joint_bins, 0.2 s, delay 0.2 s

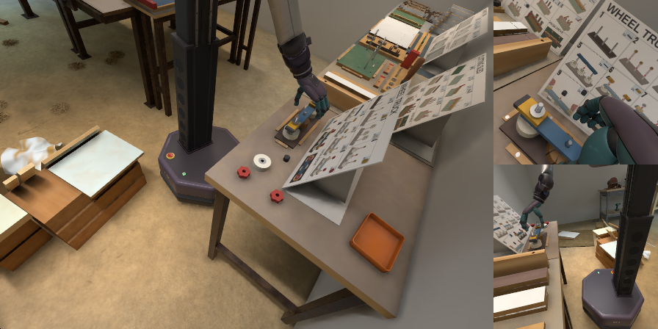R joints 32 80 33 113 -4 -29 -51, 464 105 914, -3 12 -99, 90 44 2, 68, tips 15 6 125, 21 88 125, 4 91 125, -12 90 122, -28 96 107. Torso joints 928. Base. Camera 794 -558 1412, -39 49 -78, 62 76 17

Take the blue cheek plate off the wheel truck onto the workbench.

128 129 128 127 128 128 128 128 128 132 128 128 128 128 128 127 128 128 129 128 128 124 128 128 128 128 128
